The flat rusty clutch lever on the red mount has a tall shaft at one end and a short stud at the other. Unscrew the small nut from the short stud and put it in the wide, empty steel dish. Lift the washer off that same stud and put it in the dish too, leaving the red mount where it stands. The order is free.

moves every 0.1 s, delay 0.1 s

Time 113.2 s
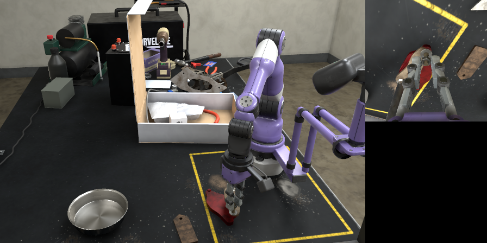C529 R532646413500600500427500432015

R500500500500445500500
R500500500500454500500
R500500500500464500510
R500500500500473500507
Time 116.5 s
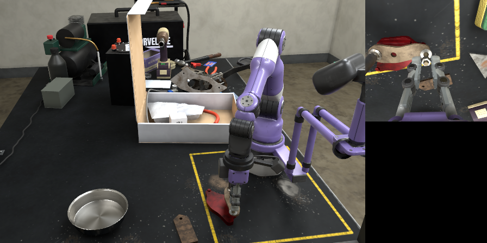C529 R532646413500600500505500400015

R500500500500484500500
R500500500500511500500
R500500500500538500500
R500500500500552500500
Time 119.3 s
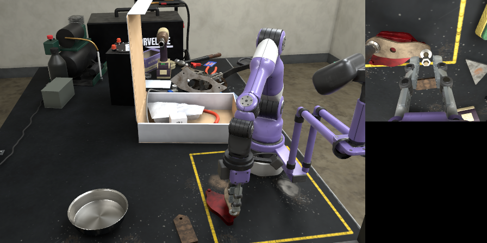C529 R532645413500600500506500400022

R500500500500556500500
R500500500500558500500
R500500500500559500500
R500500500500558500500
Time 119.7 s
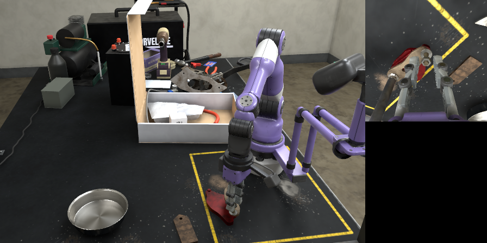C529 R533645413500600500437500422022

R500500500500555500500
R500500500500546500500
R500500500500535501489
R500500500500526501500
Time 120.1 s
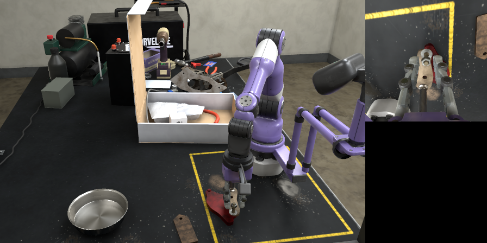C529 R532646413500600500400500499022

R500500500500516500500
R500500500500490500500
R500500500500463500500
R500500500500448500500
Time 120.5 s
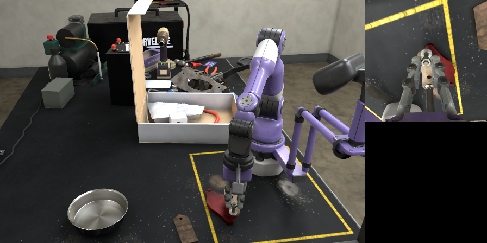C529 R532645413500600500400500501015

R500500500500443500495
R500500500500442500500
R500499500500442500500
R499499500500442500500
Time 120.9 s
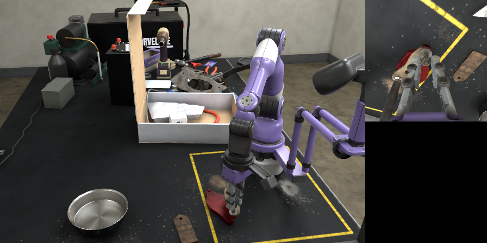C529 R533645413500600500435500424015

R499500500500445500500
R500500500501454500500
R500500500501464500510
R500500500500473500507
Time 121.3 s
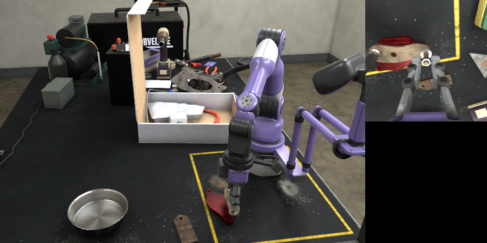C529 R532645413500600500498500400015

R500500500500480500500
R500500500500489500500
hold
hold
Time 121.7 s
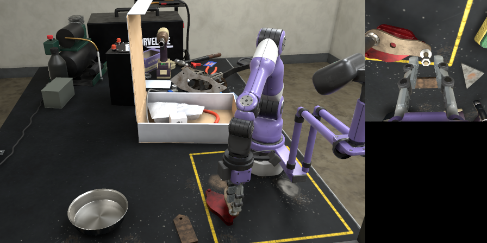C529 R532645413500600500530500404025

hold
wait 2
R500500500500522500500
R500500500500544500500
R500500500500553500500
